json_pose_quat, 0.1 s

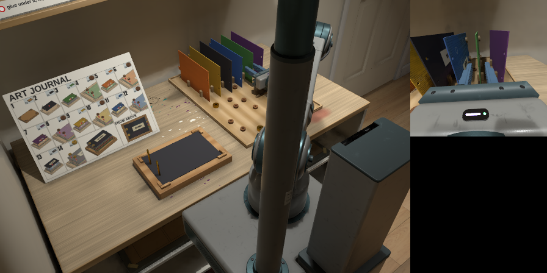R 647 -402 79, 100 0 0, 0 -100 0, 28. Base. Camera -352 448 863, 64 -39 -66, -56 -83 -5
{"arm": {"position": [0.647, -0.402, 0.079], "rotation": [0.003, -0.707, 0.000, -0.707], "gripper": 0.028}, "base": [0.000, 0.000, 0.000]}

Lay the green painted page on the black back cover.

{"arm": {"position": [0.648, -0.402, 0.079], "gripper": 0.003}}
